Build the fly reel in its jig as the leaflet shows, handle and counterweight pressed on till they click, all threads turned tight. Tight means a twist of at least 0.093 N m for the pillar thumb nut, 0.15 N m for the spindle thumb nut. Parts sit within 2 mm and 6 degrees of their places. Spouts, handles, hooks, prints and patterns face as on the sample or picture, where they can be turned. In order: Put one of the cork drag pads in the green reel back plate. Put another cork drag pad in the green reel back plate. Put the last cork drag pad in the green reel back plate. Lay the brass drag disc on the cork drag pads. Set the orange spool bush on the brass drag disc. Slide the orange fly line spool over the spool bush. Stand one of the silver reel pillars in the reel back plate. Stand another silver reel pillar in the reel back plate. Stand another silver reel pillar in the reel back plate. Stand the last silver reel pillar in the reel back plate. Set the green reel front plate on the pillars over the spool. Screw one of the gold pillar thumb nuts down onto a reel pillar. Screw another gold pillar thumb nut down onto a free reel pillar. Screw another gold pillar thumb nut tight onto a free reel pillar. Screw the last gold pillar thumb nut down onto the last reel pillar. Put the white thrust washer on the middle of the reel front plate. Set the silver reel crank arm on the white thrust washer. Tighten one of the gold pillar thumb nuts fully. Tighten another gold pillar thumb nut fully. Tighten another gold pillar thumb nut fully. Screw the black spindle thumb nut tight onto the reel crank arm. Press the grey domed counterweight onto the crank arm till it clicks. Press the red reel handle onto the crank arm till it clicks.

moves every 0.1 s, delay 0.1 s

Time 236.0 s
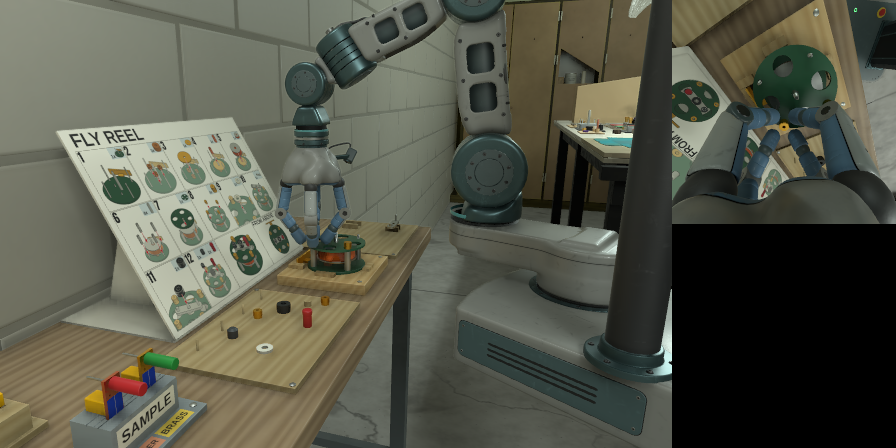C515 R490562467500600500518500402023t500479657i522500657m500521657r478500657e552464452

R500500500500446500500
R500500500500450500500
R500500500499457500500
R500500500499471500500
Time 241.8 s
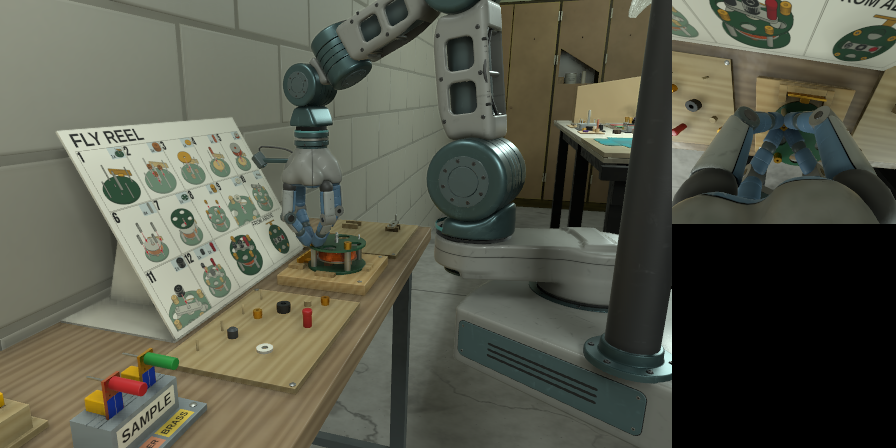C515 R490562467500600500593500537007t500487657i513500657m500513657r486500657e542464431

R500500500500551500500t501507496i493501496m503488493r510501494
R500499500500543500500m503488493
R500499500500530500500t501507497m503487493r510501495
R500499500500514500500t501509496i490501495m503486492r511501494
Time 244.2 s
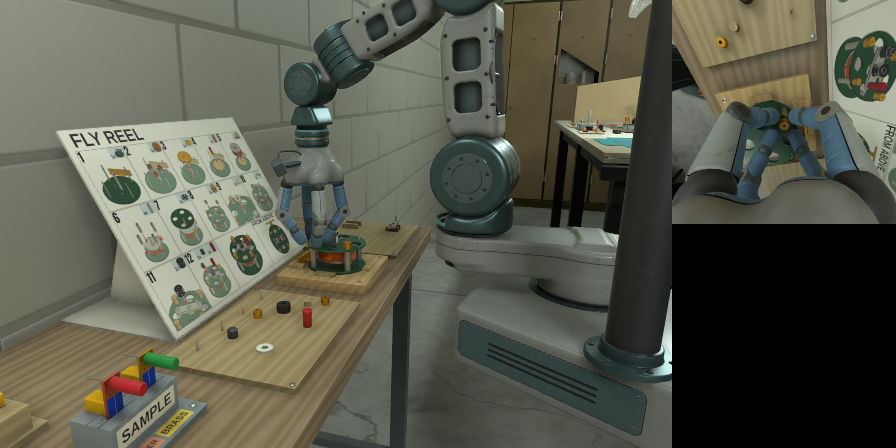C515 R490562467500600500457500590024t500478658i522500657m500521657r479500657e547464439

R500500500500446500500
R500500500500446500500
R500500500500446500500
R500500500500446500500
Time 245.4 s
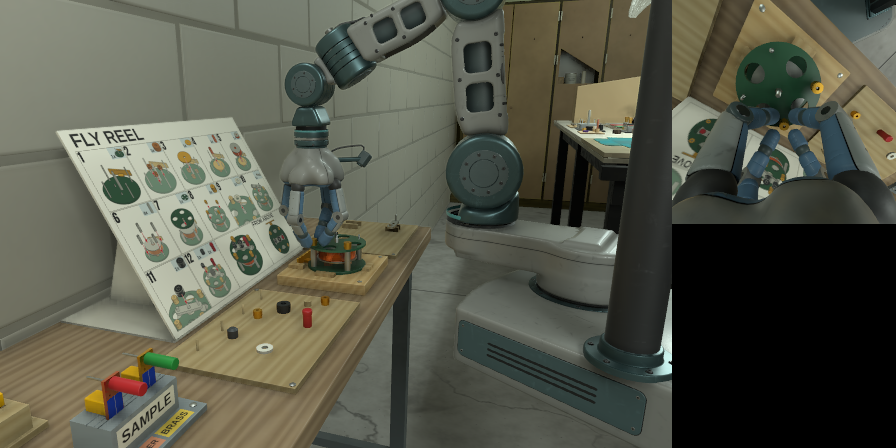C515 R490562467500600500469500405024t500478658i522500657m500521657r479500657e552464450

R500500500500446500500
R501500500500446500500
R501500500500446500500
R500500500500450500500
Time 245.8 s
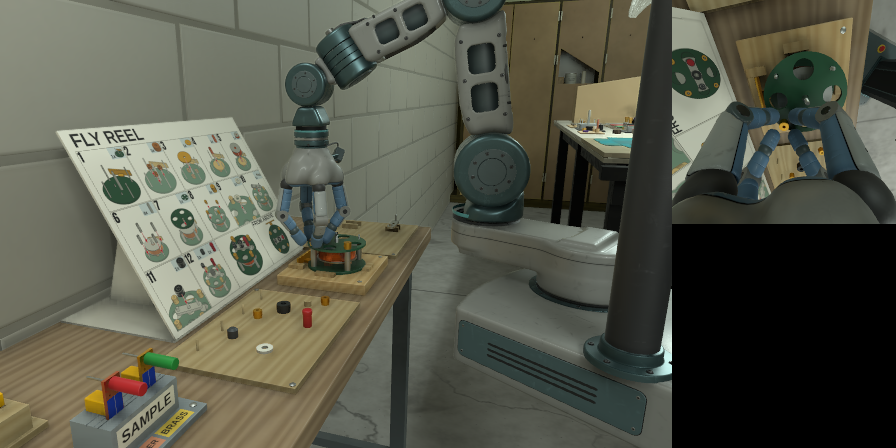C515 R490562467500600500546500411024t500478658i522500657m500521657r479500657e553464454

R500500500499458500500
R500500500499471500500
R500500500500486500500
hold
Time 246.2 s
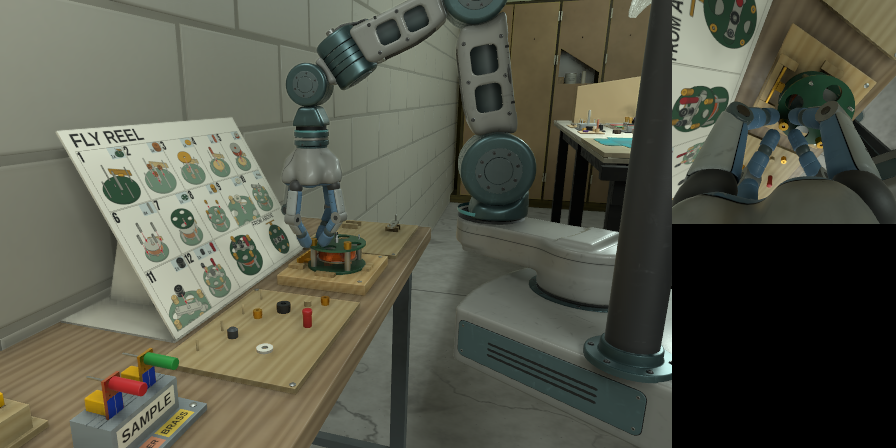C515 R490562467500600500585499447024t500478658i522500657m500521657r479500657e553464455

hold
hold
Rt500505500i496500500m500495500r505500500
hold
Rt500505500m500495500
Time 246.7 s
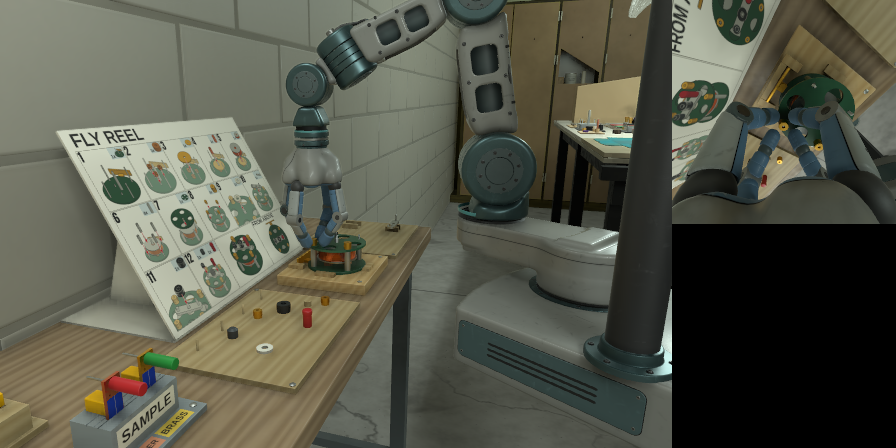C515 R490562467500600500585500448020t500481658i520500657m500520657r480500657e553464455

Rt500506500i496500500m500495500r505500500
Rt500501500i496500500m500495500r505500500
Ri496500500m500495500r505500500
Ri496500500m500500499r500500499
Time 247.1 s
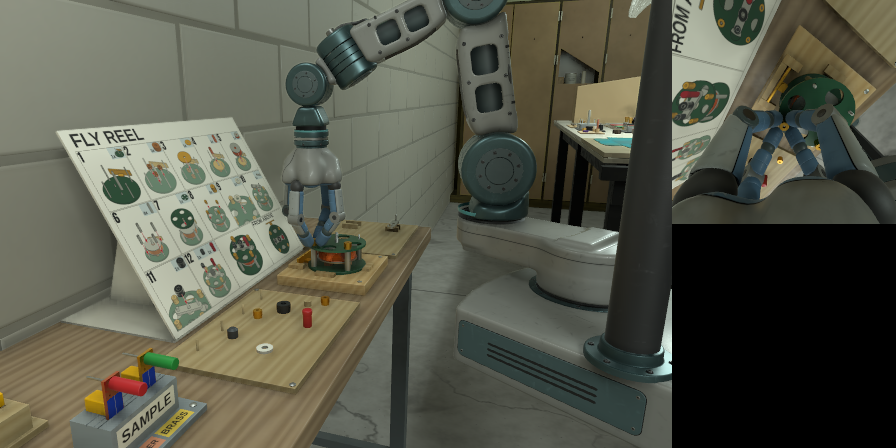C515 R490562467500600500585500448012t500484658i516500657m500515658r485500658e553464455

Rt500505498i498500499m500496498r504500498
Rt500508497i492500496m500490495r510500495
Rt500509496i490500494m500488494r512500494
R500500500500501500500m500488494r512500494
R500500500500504501500
R500500500500505501500
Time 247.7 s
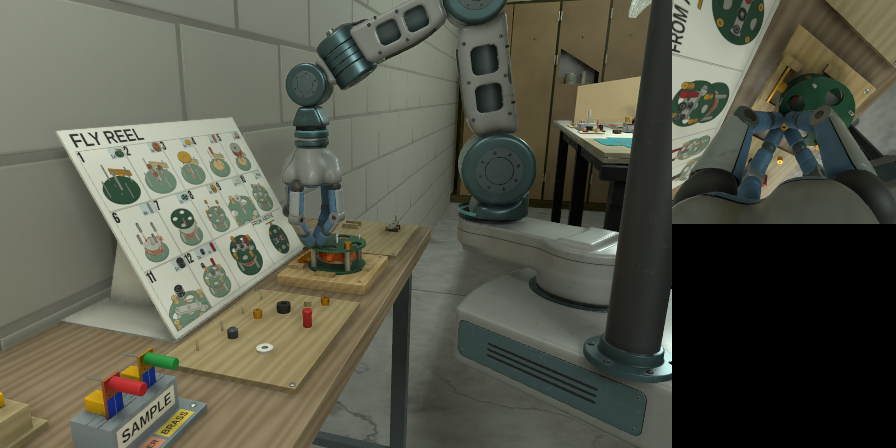C515 R490562467500600500585500447009t500486657i514500657m500514657r486500657e553464455

R500502500500503500500
R500503500
hold
Rt500509496i489500494m500487493r513500493
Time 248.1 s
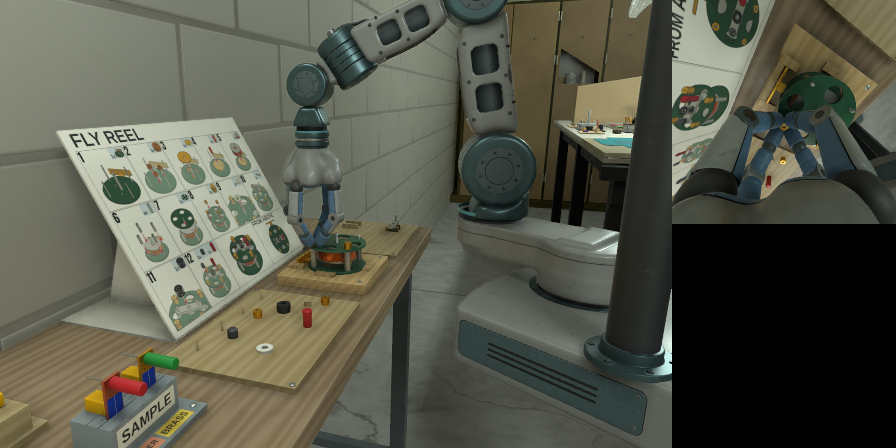C515 R490562467500600500583500444007t500487657i513500656m500513657r487500657e553464455

Rt500510495i488500493m500485492r515500492
Ri487500493m500484492r516500492
R500503501t500516491i478500487m500476485r524500485
Rt500523485i469500478m500466475r534500475
Ri468500477m500465475
Rr534500475
R500503501500504500500
R500503501500511500500
R500503500500519500500
R500503500500527500500
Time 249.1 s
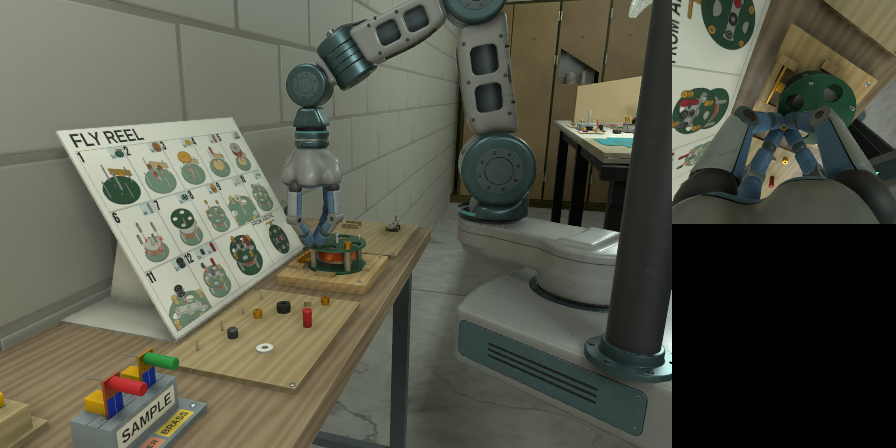C515 R490563467500600500577500436007t500487656i513500656m500513657r487500657e553464455

R500503500500529500500
R500503500500526500500
R500502500500518500500
R500502501501509500500
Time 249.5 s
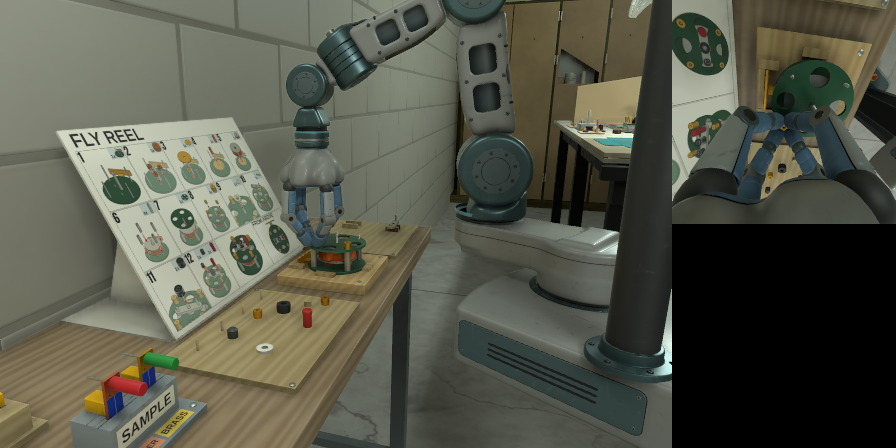C515 R490563467500600499548500412006t500487656i513500656m500512657r488500657e552464454

hold
hold
R500503501500501500500t500517490i476501484m500474482r526501482
Rt500506497i492500496m500490495r510500495
Rt500499500i501500500m500501500r499500500
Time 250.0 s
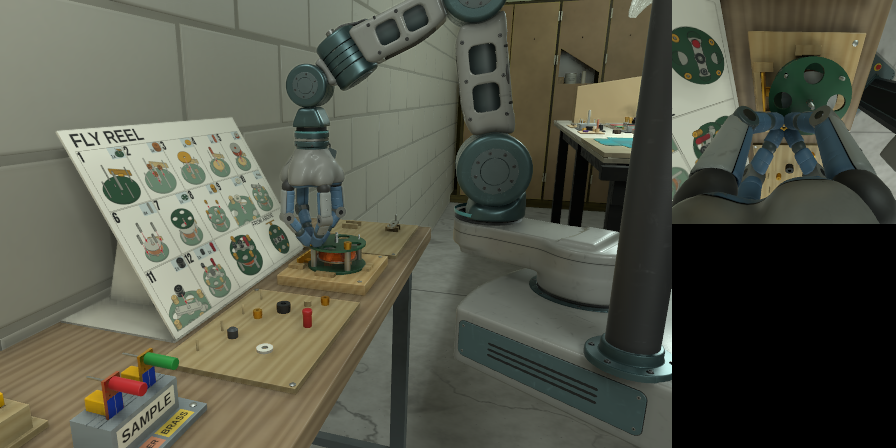C515 R490563467500600500544500410006t500487656i513500656m500512656r487500657e552464454

Rt500497500i503500500m500503500r497500500
Rt500495500i505500500m500505500r495500500
Rt500493500i507500500m500508500r493500499
R500502500t500492501i509500501m500509501r493500500
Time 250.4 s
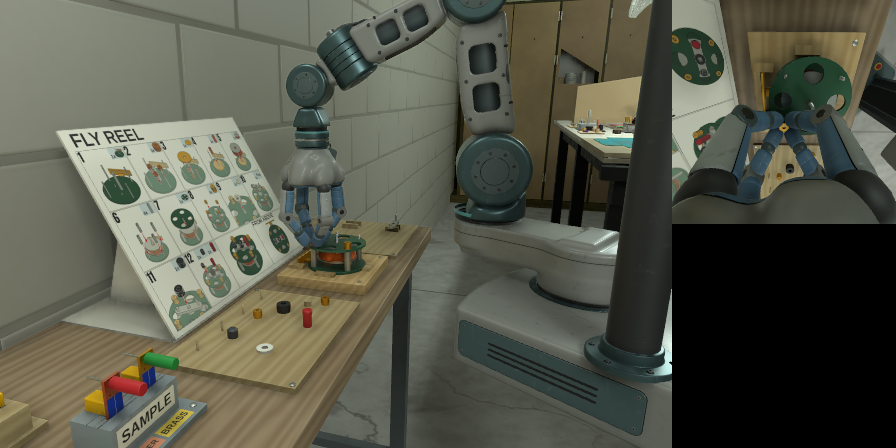C515 R490563467500600500544500410011t500484656i516500656m500515656r483500657e552464454

Rt500492502i509500502m500509502r496500501
R500501500t500493502i508500502m500508502
R501497500t500498501i501500500m500501500r502500499
R501492499500501500500t500506498i490500496m500490496r511500495
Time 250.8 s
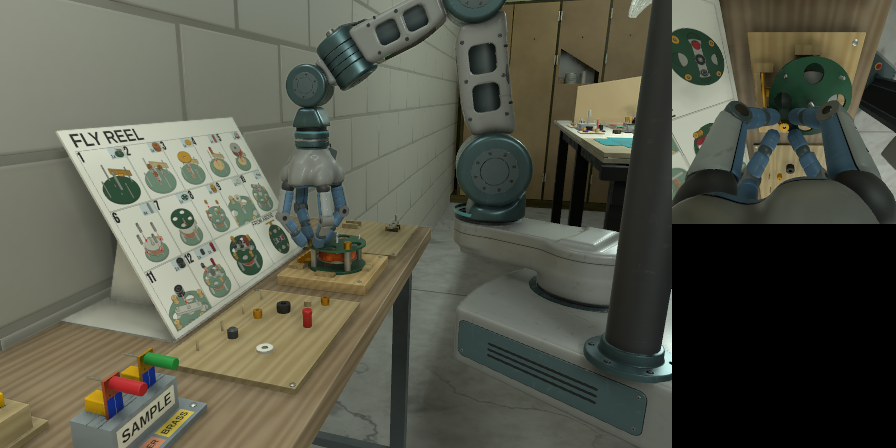C515 R490562467500600500544500410026t500477657i524500657m500523657r478500658e553464454

R501485495500504500500t500514494i479500491m500479491r520500490
R502481490500508500500t500517491i474500486m500474486r525500486
R503486485500513500500t500498501i504500502m500504502r496500502
R503493481500516500500t500491505i512500506m500511505r488500506e506499488
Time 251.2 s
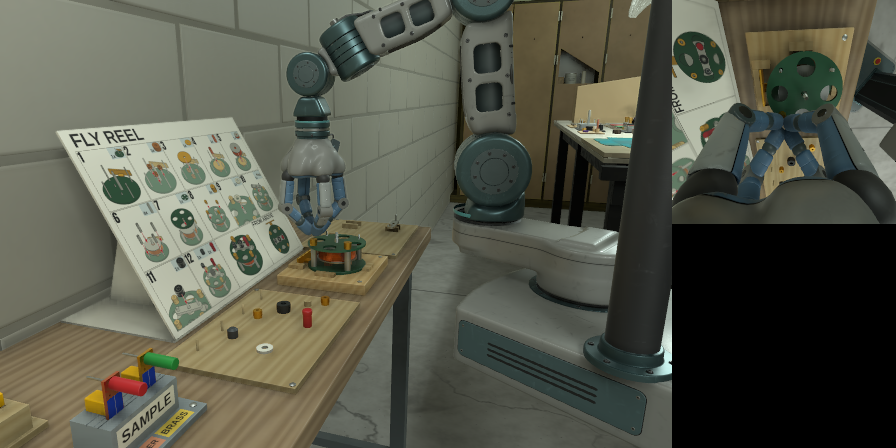C515 R490556465500600500536500407004t500488652i510500651m500511652r491500652e557463451

R503498479499518500500i511500506e504499487
R503500479499518500500
R505500480500518499500
R505500480500517499500
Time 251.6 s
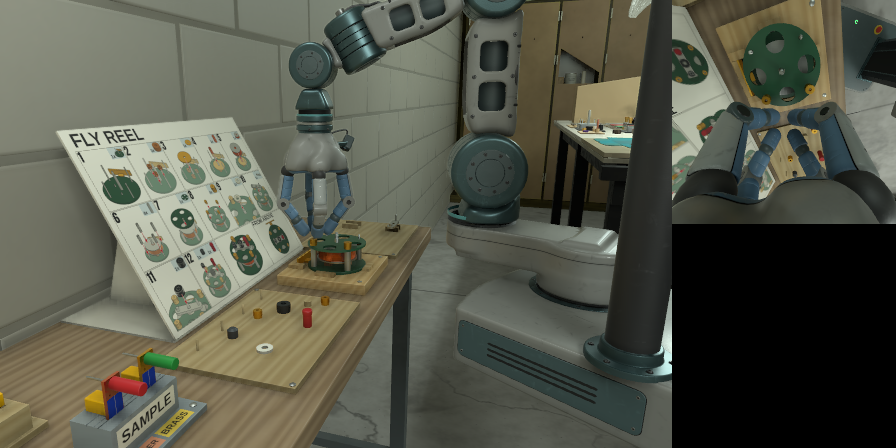C515 R492555456499600500510500401023t500479657i521500657m500521657r480500658e559463446

R503500479500517500500r499500500
R504502479500517500500
R504503479500518500500
R504504479499518500500
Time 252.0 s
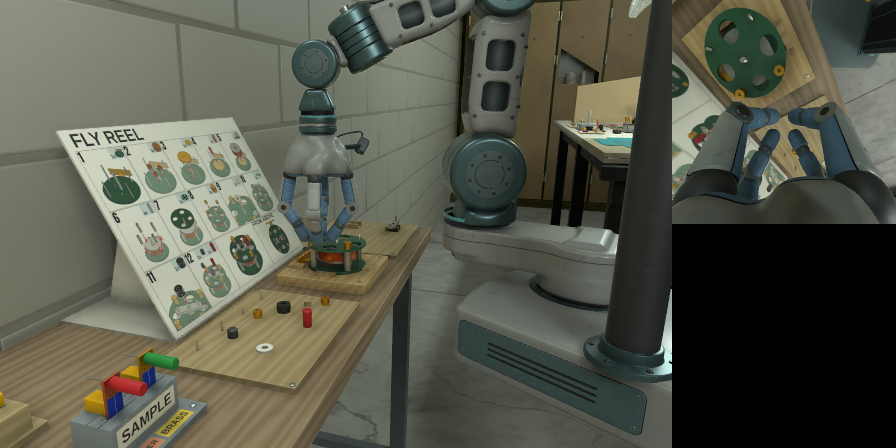C515 R494556447500600500485500401023t500479657i521500657m500521657r479500658e561463443

R503506480499517500500
R504510480500517500500
R504515480500517500500
R503518482500516500500
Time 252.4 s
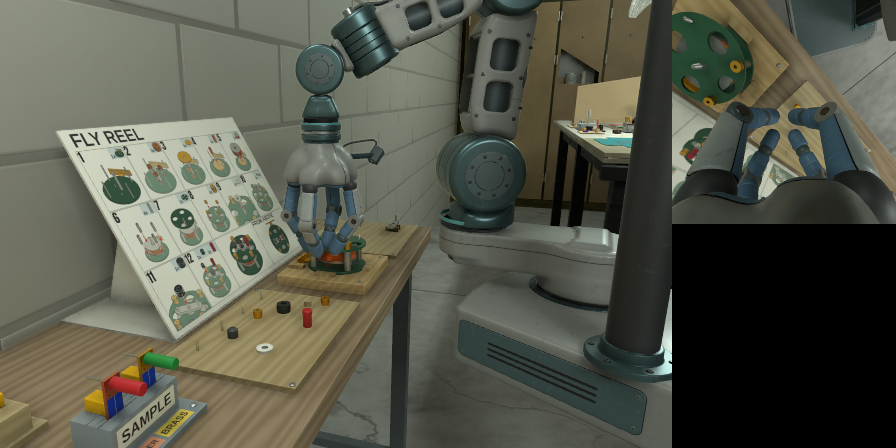C515 R495559438500600500460500408023t500479657i521500657m500521657r479500658e560463439

R502518488500511500500
R501515494500505500500
R501508498
R501503499499500500500
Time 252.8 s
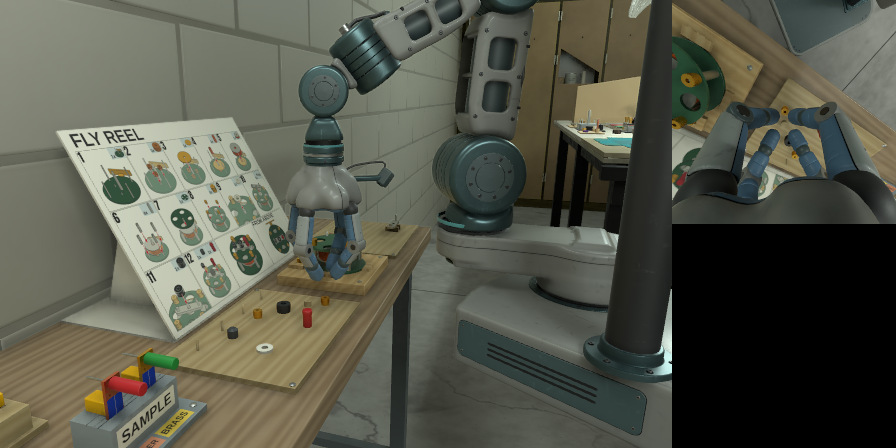C515 R496566434500600501448500415023t500479657i521500657m500521657r479500658e557463437

hold
hold
R500506501
R500513501
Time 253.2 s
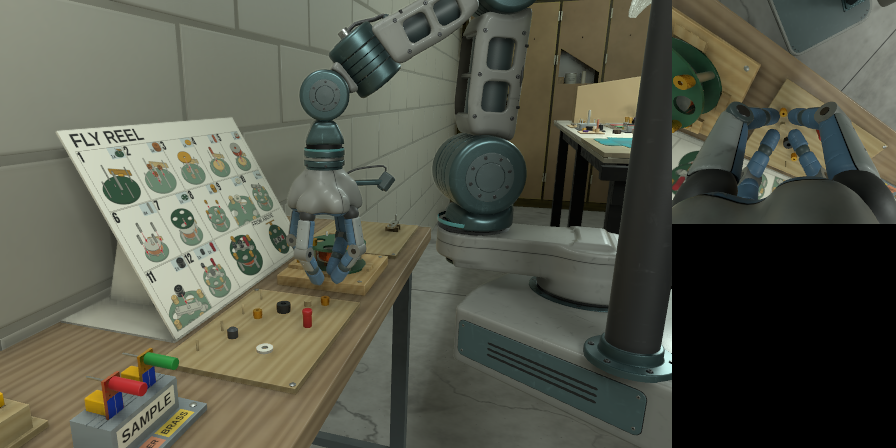C515 R496567433500600500448500415023t500479657i521500657m500521657r479500658e557463437

R500520500
R500522500
R500517500
R500511500
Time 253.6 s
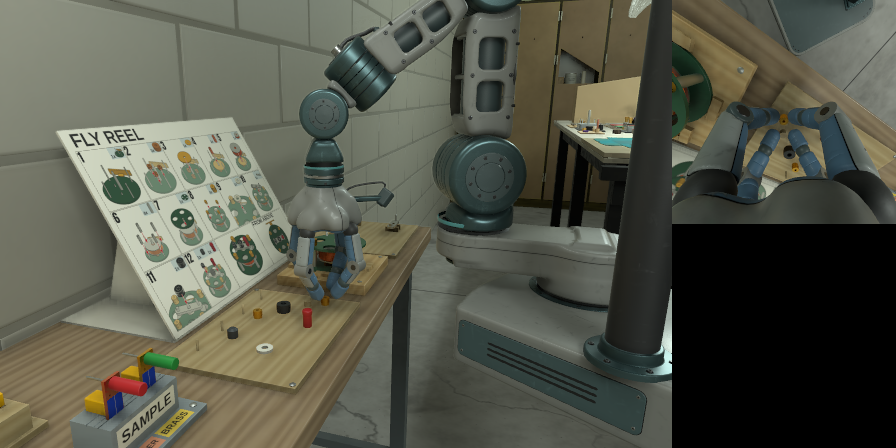C515 R496575433500600500448500415023t500479657i521500657m500521657r479500658e550463437

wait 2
Ri501500500
hold
Rt500505500i496500500m500496500r505500500
hold
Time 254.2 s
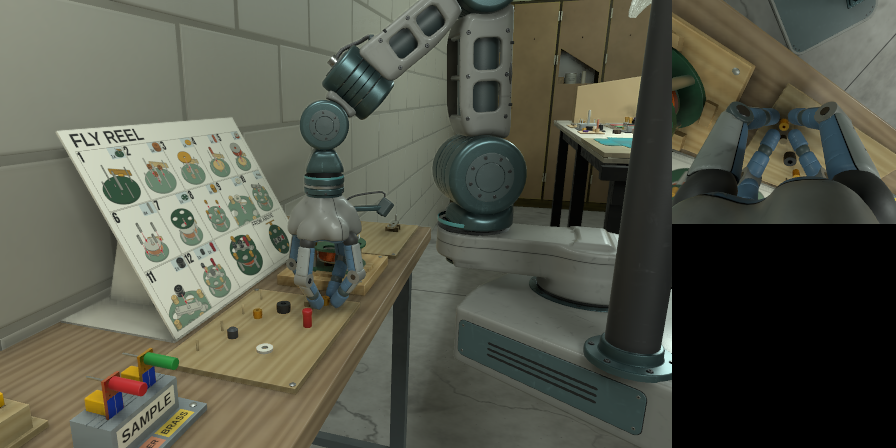C515 R496577434500600500448500415023t500479657i521500657m500521657r479500657e550463437

Rt500505500i495500500r505500500
Rt500505500i495500500m500496500r505500500
Rt500505500i495500500m500496500r505500500
Rt500505500i495500500m500496500r505500500
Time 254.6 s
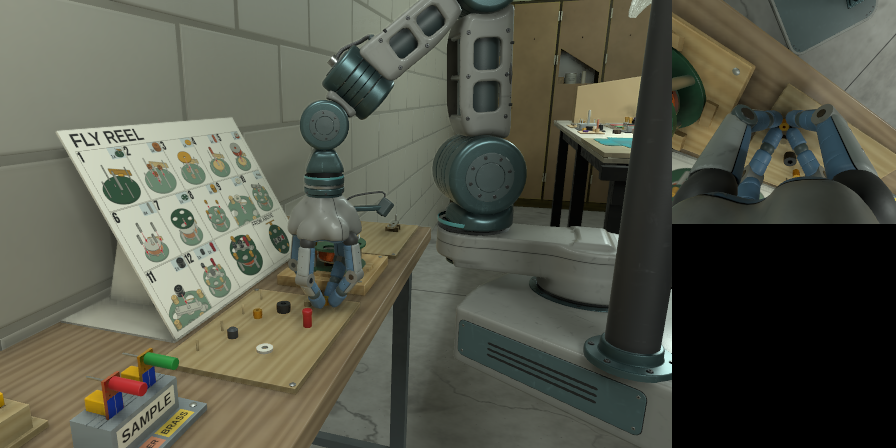C515 R496576434500600500448500415012t500485658i516500657m500517657r484500658e550463437

R501502500t500501499i498500499m500499499r502500499
Rt500504497i494500496m500494496r507500496
Rt500506496i489500494m500489494r511500494
Rt500508496i488500493m500488494r512500493
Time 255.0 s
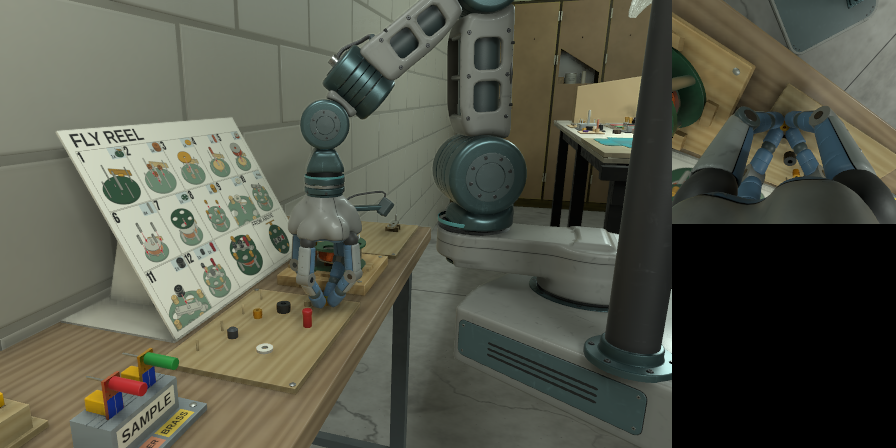C515 R496577434499600500448500415010t500487657i515500657m500516657r486500657e550463437

R501500500
R501495500i489500494
R500487501t500506497
R502473505500498500500
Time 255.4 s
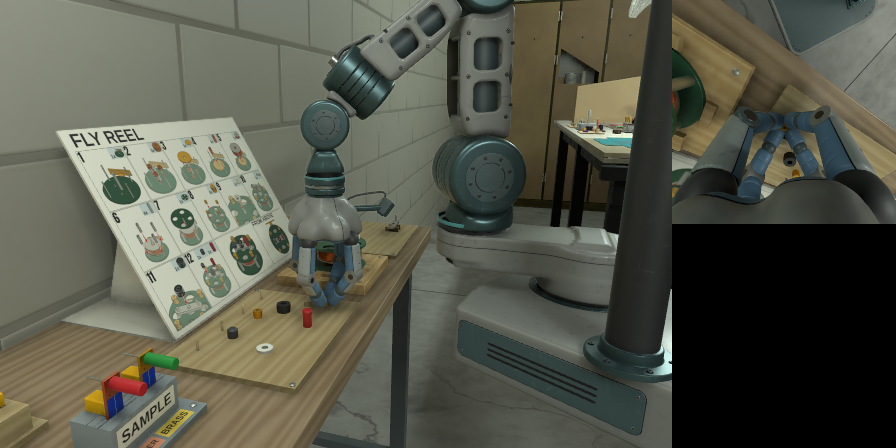C515 R496575434500600500448500415008t500488657i514500657m500515656r486500657e552463437

R504462512500495500500
R508460525500490500500
R512465536500485499500
R515475544500482499500
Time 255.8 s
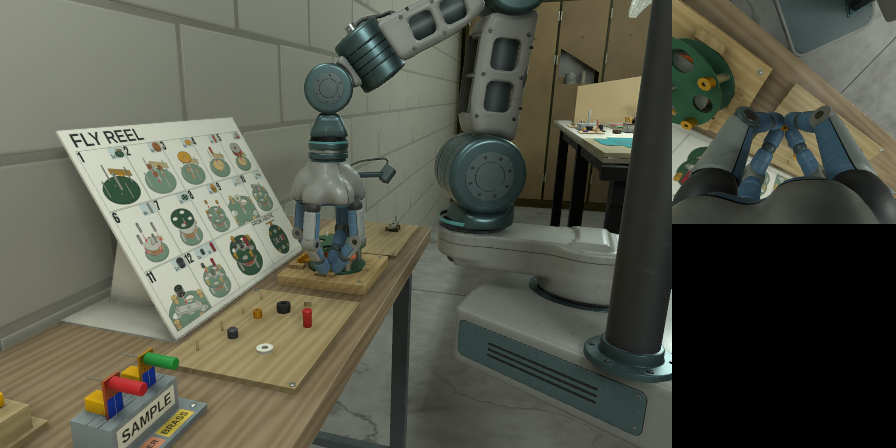C515 R498560441499600500457500410008t500488657i514500657m500515656r486500657e565464442

R516485547500481499500
R517493547500481500500
R516498547501481500500
R516500545501482500500
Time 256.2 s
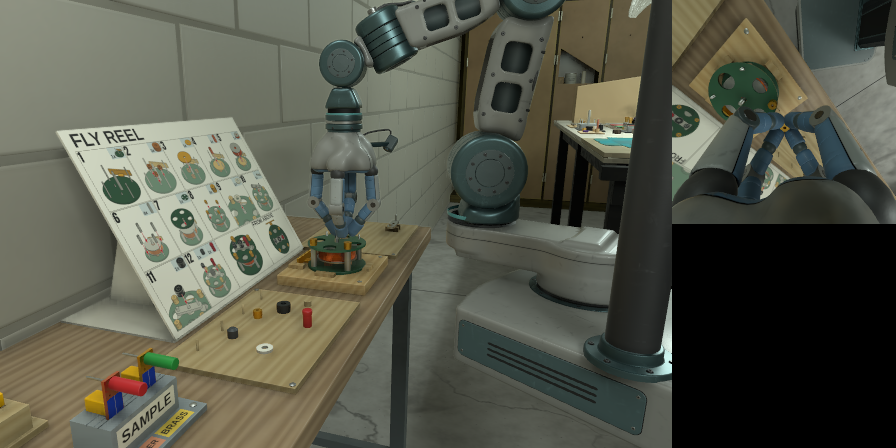C515 R505555460500600499483499401008t500488657i514500657m500515656r486500657e572464448

R514501541500483500500
R510504531500487500500
R507507519501492500500
R503505508
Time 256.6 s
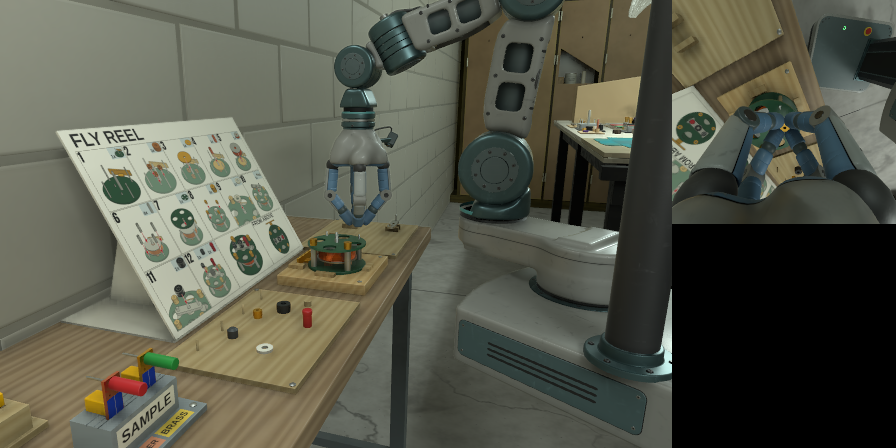C515 R511556476500600499505499400008t500488657i514500657m500515656r486500657e573464452

hold
hold
hold
R499505500
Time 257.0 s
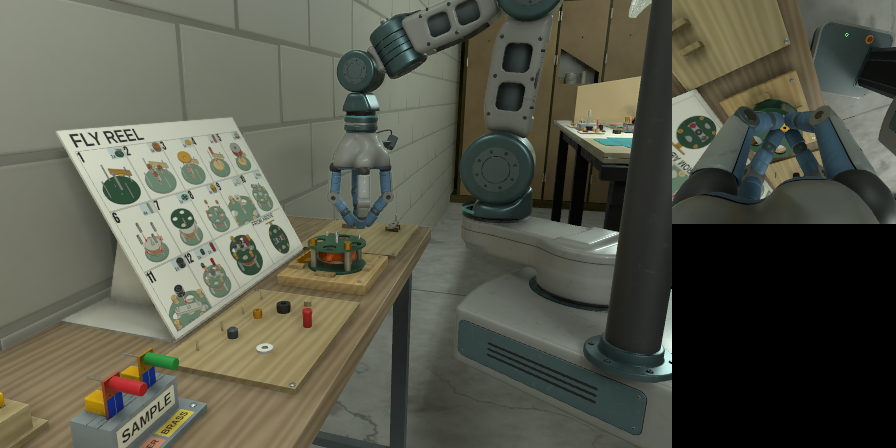C515 R511557477500600500506500400008t500488657i514500657m500515656r486500657e573464452

R499510501
R499511501
R500508500
R501504500
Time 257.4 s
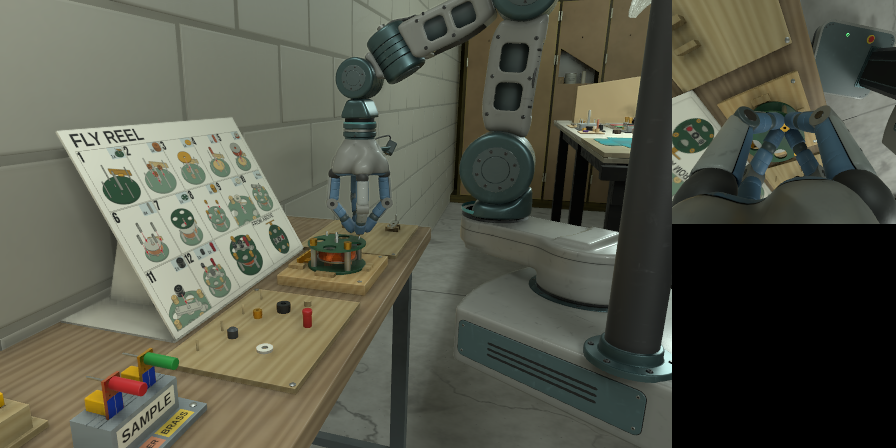C515 R511560477500600500506500400008t500488657i514500657m500515656r486500657e571463453

hold
R500500500
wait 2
R500502500
R500504500
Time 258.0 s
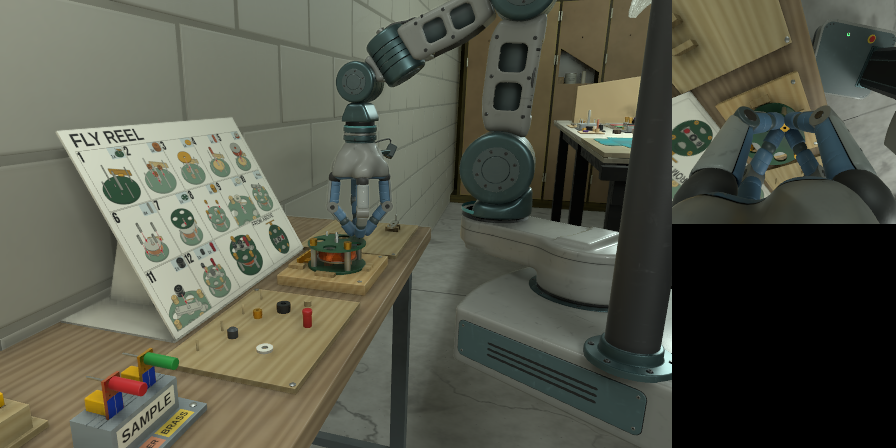C515 R511561477500600500506500400008t500488657i514500657m500515656r486500657e571463453

hold
hold
R500501500500512500500
R500501500500525500500
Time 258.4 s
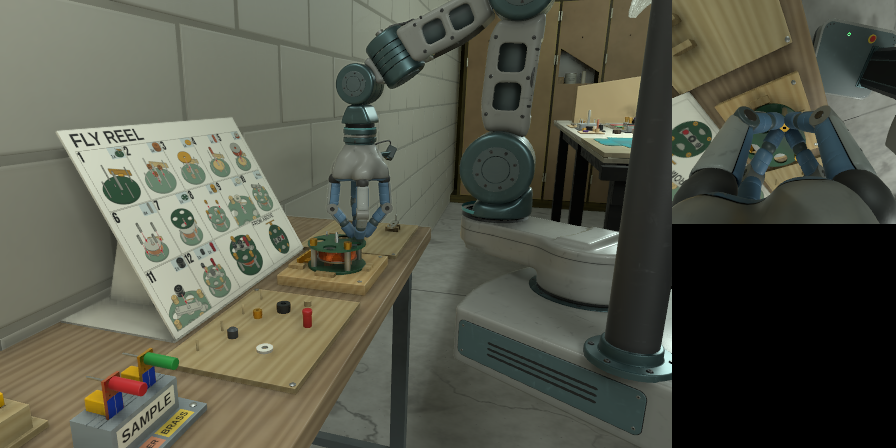C515 R511562477500600500504500400008t500487657i514500657m500515656r486500657e570463453

R500501500500539500500
R500501500500549500500
R500501500500554500500e493501486
R500501500500555500500
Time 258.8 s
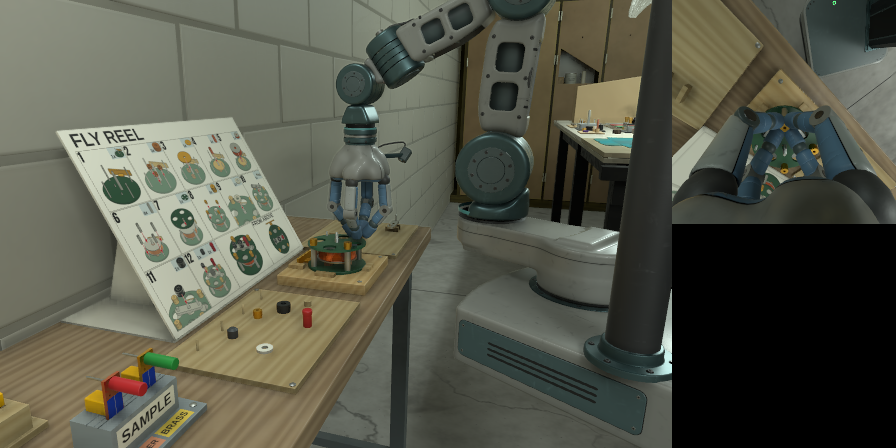C515 R511562477500600500448500415008t500487657i514500657m500515656r487500657e569463449

R499501499500555500500
R499501500500554500500
R499501500500554500500
R500501499500555500500
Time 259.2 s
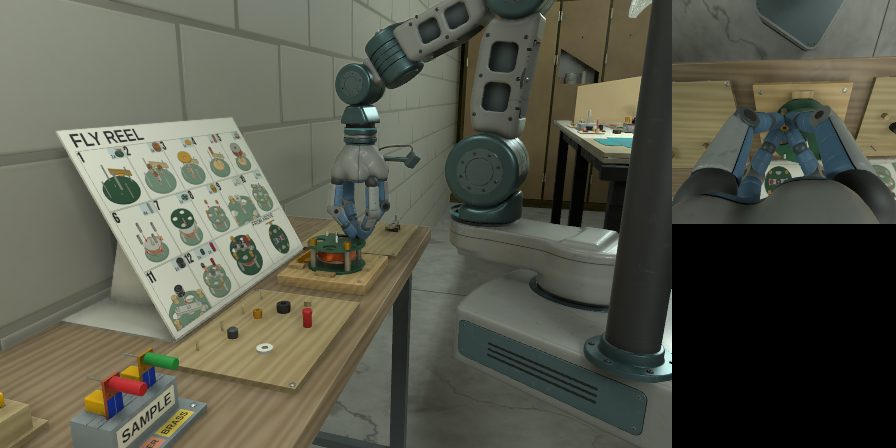C515 R511562477500600500403500477008t500487657i514500657m500515656r487500657e566464444

R500500500500555500500
R500500500499554500500
R500501500500554500500
R500501500500554500500
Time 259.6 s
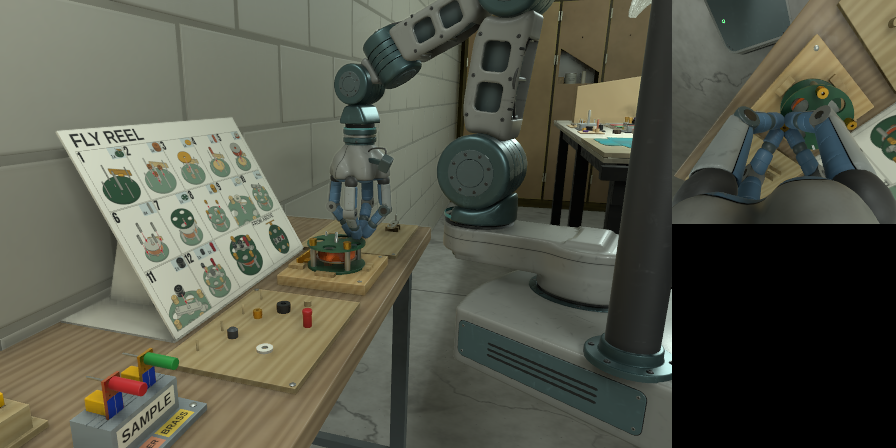C515 R511562477500600500416500554008t500487657i514500657m500515656r487500657e563464439

R500500500500554500500
R500500500500554500500
R500501500500554500500
R500501500500554500500i489501495r510501495
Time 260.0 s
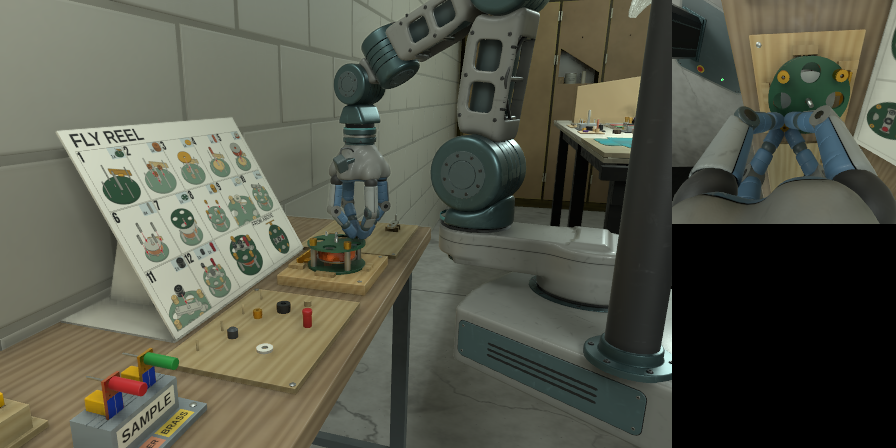C515 R511562477500600500479500598008t500487657i514500657m500515656r487500657e559464435

R500500500500554500500
R500500500500554500500
R501501500500554500500
R501501500500554500500
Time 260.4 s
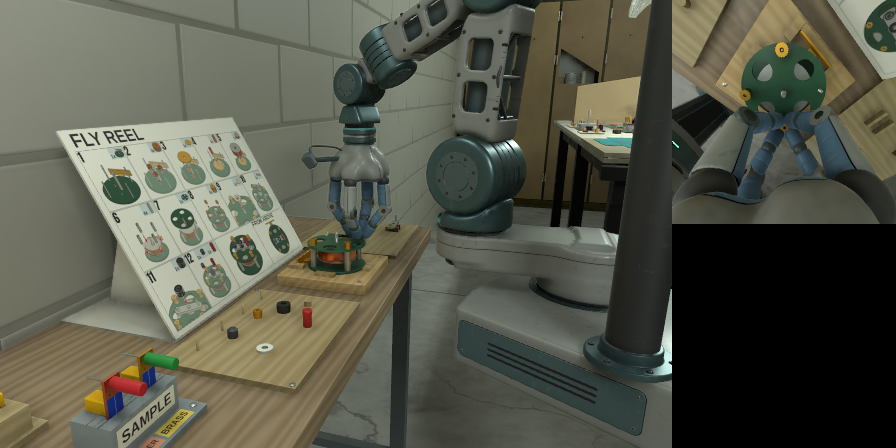C515 R511562477500600500555500583008t500487657i514500657m500515656r486500657e555463431

R500500500500554500500
R500500500500554500500
R501501499500554500500
R501501499500552499500
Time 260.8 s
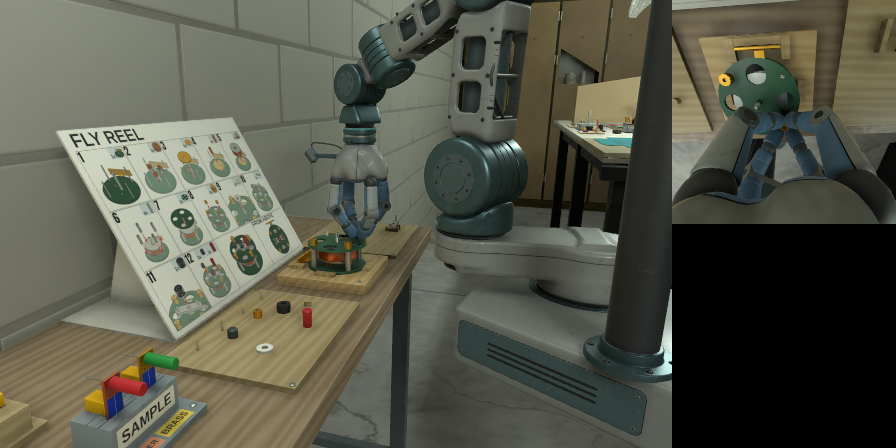C515 R511562477499600500598501519008t500487657i514500657m500515656r486500657e552463428

R501500499500546499500
R501500499500537500500
R501501500500521500500
R501501500500508500500
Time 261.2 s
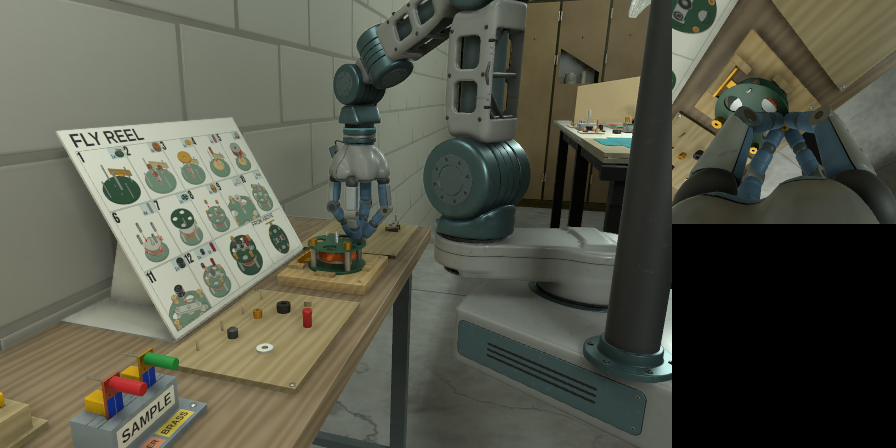C515 R511562477500600500591500459008t500487657i514500657m500514656r486500657e550463427

hold
hold
R500500500500495500500t500505497i492501495m500492496r508501496
R500500500500490500500t500502499i497500499m500497499r503500499
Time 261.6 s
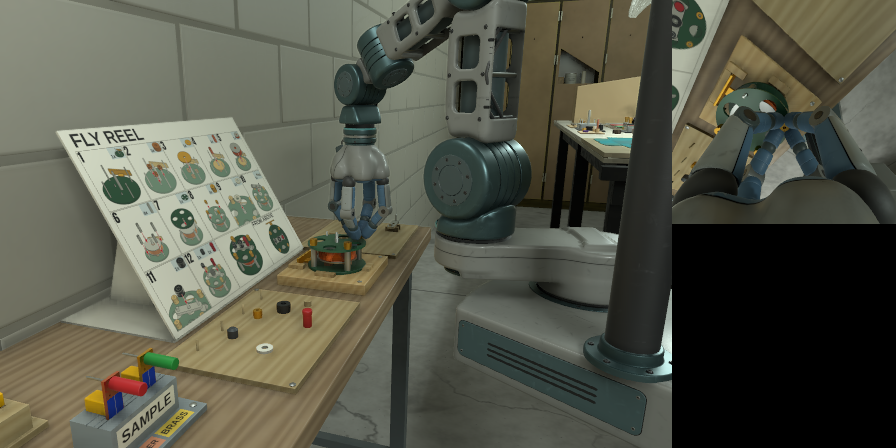C515 R511562477500600500590500457008t500487657i514500657m500514656r486500657e550463427

R501500500500481500500t500499500i501500500m500501500r499500500
R501500500500471500500t500497500i503500500m500503500r497500500
R500500500500459499500t500495500i505500500m500505500r495500500
R500500500500449500500t500493500i507500500m500507500r493500500
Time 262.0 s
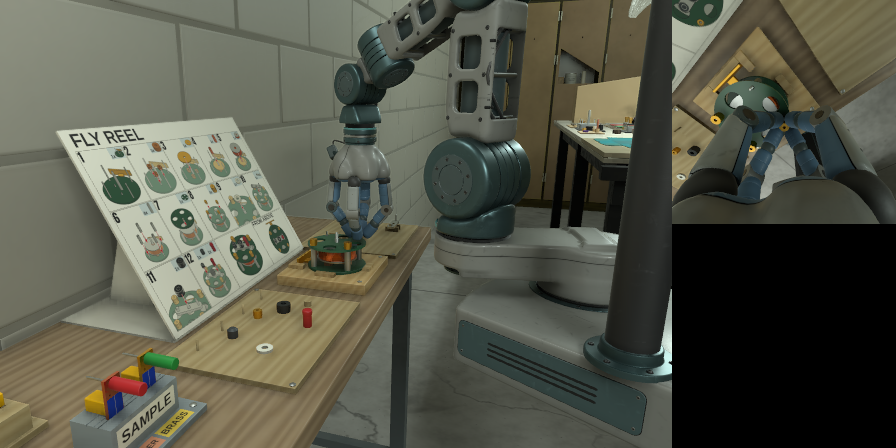C515 R511562477500600500599500489013t500485657i516500657m500516657r484500657e552463428

R500500500500444500500i505500500m500504500r495500500
R500500500500443500500m500502500
R500500500500443500500m500500501
R500500500500444500500
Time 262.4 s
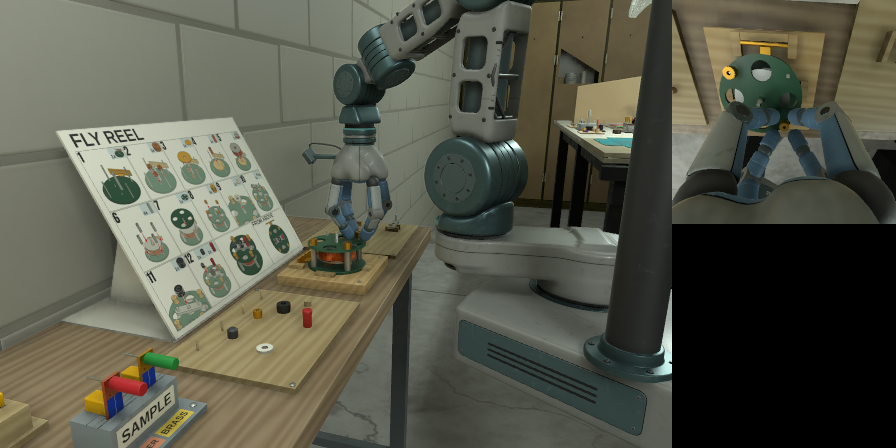C515 R511562477500600500577500564024t500478657i521500657m500521657r479500657e555463430

R500500500500444500500
R500500500499443500500
R500500500499443500500
R500500501500443500500
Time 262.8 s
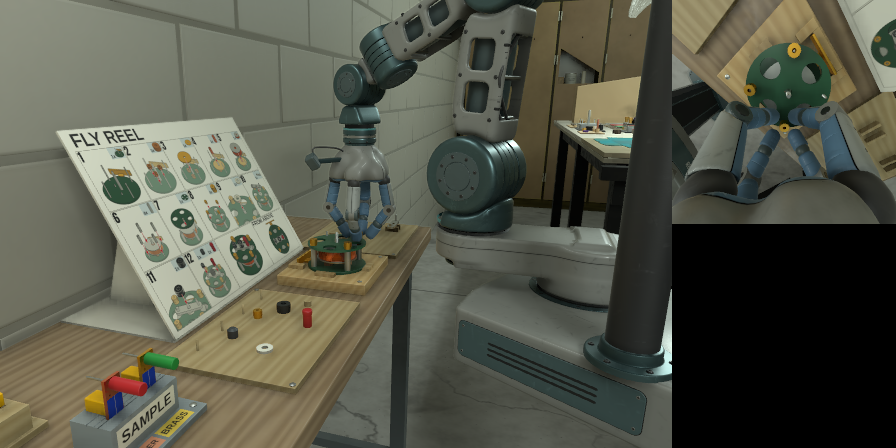C515 R511562477500600500504500600024t500478657i521500657m500521658r479500657e558464434

R500500500500444500500
R500500500500444500500
R501500500500443500500
R501500500500443500500
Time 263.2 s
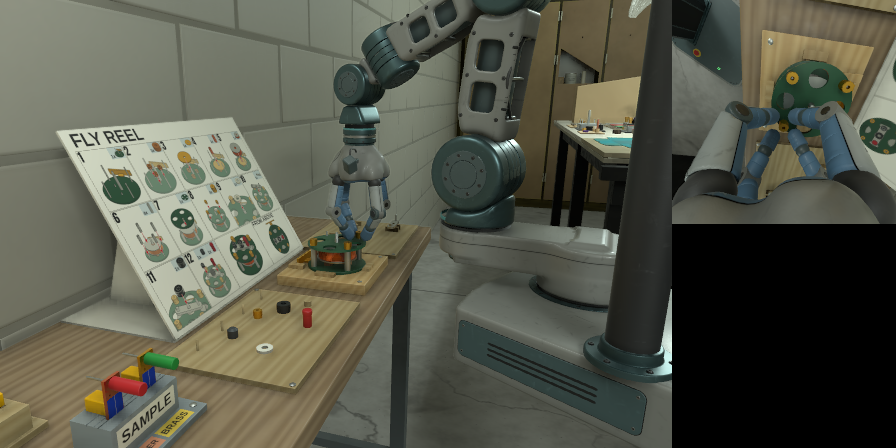C515 R511562477500600500429500571024t500478657i521500657m500521658r479500657e563464438

R500500500500444500500
R499500500500444500500
R500500500500444500500
R500500500500443500500
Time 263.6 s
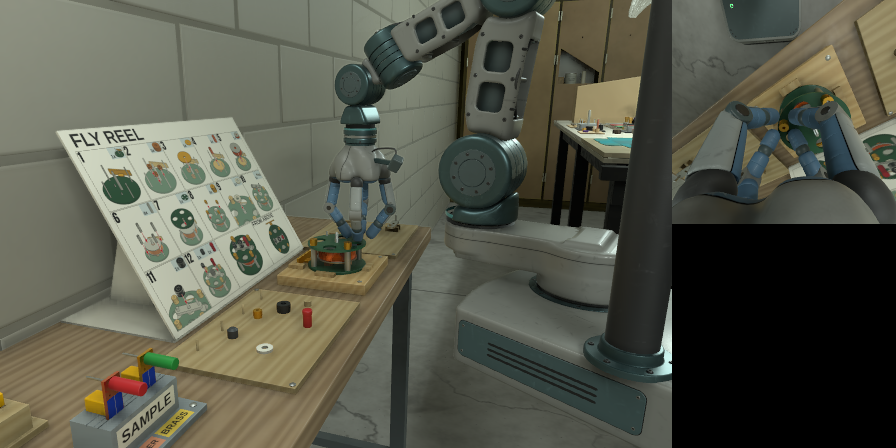C515 R511562477500600500400500495024t500478657i521500657m500521658r479500657e566464444

R500500501500443500500
R500500501500444500500
R500500500500444500500
R500500499500443500500
